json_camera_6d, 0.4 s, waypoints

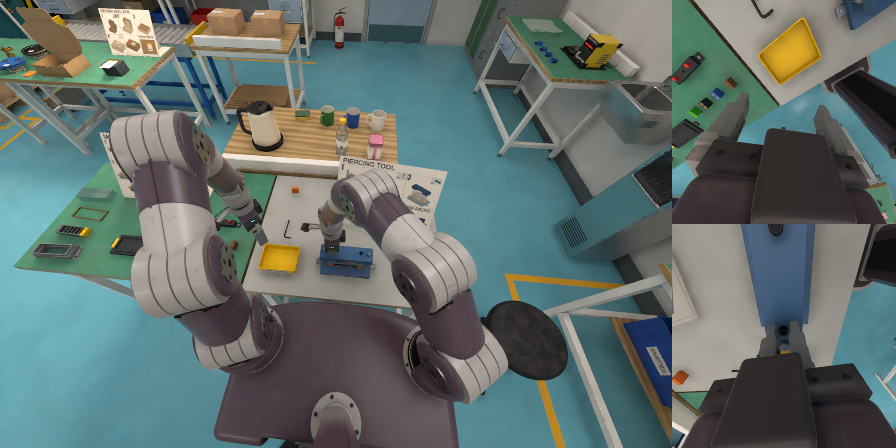R -14 94 878, 0 54 84, 3 84 -54, 19. L -263 21 767, 1 55 84, 63 64 -43, 94. Base. Camera 920, 0 -54 -84
{"right": {"position": [-0.014, 0.094, 0.878], "rotation": [1.000, -0.024, 0.011, 0.026, 0.840, -0.542], "gripper": 0.019}, "left": {"position": [-0.263, 0.021, 0.767], "rotation": [0.774, -0.531, 0.344, 0.633, 0.645, -0.429], "gripper": 0.094}, "base": [0.000, 0.000, 0.000]}

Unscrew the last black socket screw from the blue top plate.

{"right": {"position": [-0.014, 0.095, 0.881], "rotation": [0.798, 0.505, -0.328, -0.602, 0.673, -0.429], "gripper": 0.019}, "left": {"position": [-0.263, 0.021, 0.767], "rotation": [0.774, -0.531, 0.344, 0.633, 0.644, -0.429], "gripper": 0.094}, "base": [0.000, 0.000, 0.000]}
